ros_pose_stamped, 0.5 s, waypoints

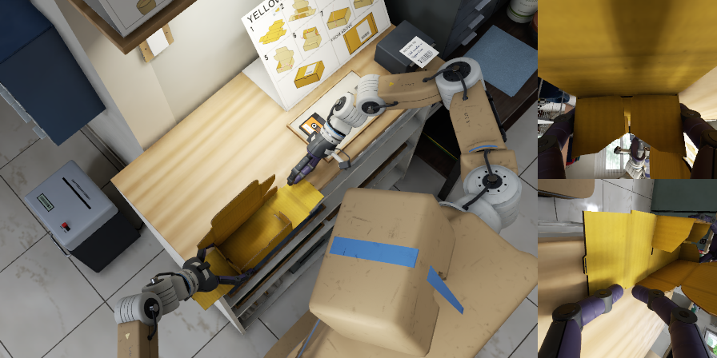R 425 -167 30, 7 77 -64, -4 64 77, 9, tips 0 -13 146, 0 13 147. L 390 82 22, 0 -79 -61, 100 0 0, 99, tips 0 58 147, 0 -57 149. Base. Camera -8 224 1347, 33 -24 -91, -69 -72 -6
right_pose: {position: {x: 0.4253, y: -0.1671, z: 0.0303}, orientation: {x: -0.002, y: 0.905, z: 0.424, w: 0.042}}
right_gripper: {position: 0.0086}
right_thumb: {thumb_x: 0.0000, thumb_y: -0.0126, thumb_z: 0.1457}
right_index: {index_x: 0.0000, index_y: 0.0126, index_z: 0.1470}
left_pose: {position: {x: 0.3904, y: 0.0823, z: 0.0220}, orientation: {x: 0.636, y: 0.635, z: -0.310, w: 0.311}}
left_gripper: {position: 0.0987}
left_thumb: {thumb_x: 0.0000, thumb_y: 0.0585, thumb_z: 0.1474}
left_index: {index_x: 0.0000, index_y: -0.0568, index_z: 0.1487}
base: {forward: 0.0000, left: 0.0000, turn_left: 0.000}

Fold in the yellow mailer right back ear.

right_pose: {position: {x: 0.4421, y: -0.1208, z: 0.0303}, orientation: {x: -0.001, y: 0.905, z: 0.422, w: 0.043}}
right_gripper: {position: 0.0083}
right_thumb: {thumb_x: 0.0000, thumb_y: -0.0126, thumb_z: 0.1461}
right_index: {index_x: 0.0000, index_y: 0.0125, index_z: 0.1470}
left_pose: {position: {x: 0.3906, y: 0.0834, z: 0.0220}, orientation: {x: 0.636, y: 0.635, z: -0.310, w: 0.308}}
left_gripper: {position: 0.0847}
left_thumb: {thumb_x: 0.0000, thumb_y: 0.0385, thumb_z: 0.1484}
left_index: {index_x: 0.0000, index_y: -0.0279, index_z: 0.1477}
base: {forward: 0.0001, left: -0.0001, turn_left: -0.001}
